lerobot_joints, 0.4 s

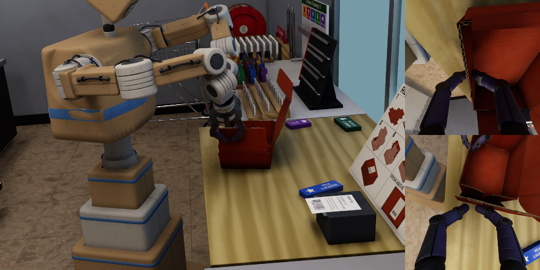R joints 102 33 -93 83 -69 29 129, 448 -145 124, -7 51 -85, 95 29 10, 10, tips 0 -15 146, 0 13 146. L joints 109 16 -115 102 -47 11 3, 391 53 53, 2 -34 -94, 100 7 0, 0, tips 0 4 144, 0 -8 146. Torso joints 425. Base. Camera 807 -1560 669, -28 90 -34, 96 27 -7
{"right_j1.pos": 101.7, "right_j2.pos": 32.8, "right_j3.pos": -92.9, "right_j4.pos": 82.6, "right_j5.pos": -69.5, "right_j6.pos": 29.3, "right_j7.pos": 128.8, "right_grip.pos": 8, "right_thumb_x.pos": 0.0, "right_thumb_y.pos": -14.5, "right_thumb_z.pos": 145.9, "right_index_x.pos": 0.0, "right_index_y.pos": 12.6, "right_index_z.pos": 145.7, "left_j1.pos": 109.4, "left_j2.pos": 16.0, "left_j3.pos": -114.8, "left_j4.pos": 102.5, "left_j5.pos": -46.6, "left_j6.pos": 10.9, "left_j7.pos": 3.1, "left_grip.pos": 0, "left_thumb_x.pos": 0.0, "left_thumb_y.pos": 3.9, "left_thumb_z.pos": 144.3, "left_index_x.pos": 0.0, "left_index_y.pos": -8.3, "left_index_z.pos": 145.7, "t1.pos": 424.9, "forward.pos": 0.0, "left.pos": 0.0, "turn_left.pos": 0.0}

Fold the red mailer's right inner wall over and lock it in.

{"right_j1.pos": 103.6, "right_j2.pos": 25.8, "right_j3.pos": -92.8, "right_j4.pos": 81.0, "right_j5.pos": -70.6, "right_j6.pos": 28.3, "right_j7.pos": 128.0, "right_grip.pos": 10, "right_thumb_x.pos": 0.0, "right_thumb_y.pos": -14.6, "right_thumb_z.pos": 145.8, "right_index_x.pos": 0.0, "right_index_y.pos": 13.7, "right_index_z.pos": 146.1, "left_j1.pos": 109.2, "left_j2.pos": 15.9, "left_j3.pos": -114.9, "left_j4.pos": 102.3, "left_j5.pos": -46.5, "left_j6.pos": 10.7, "left_j7.pos": 2.9, "left_grip.pos": 0, "left_thumb_x.pos": 0.0, "left_thumb_y.pos": -23.6, "left_thumb_z.pos": 125.6, "left_index_x.pos": 0.0, "left_index_y.pos": 32.7, "left_index_z.pos": 114.6, "t1.pos": 424.7, "forward.pos": 0.0, "left.pos": 0.0, "turn_left.pos": 0.0}
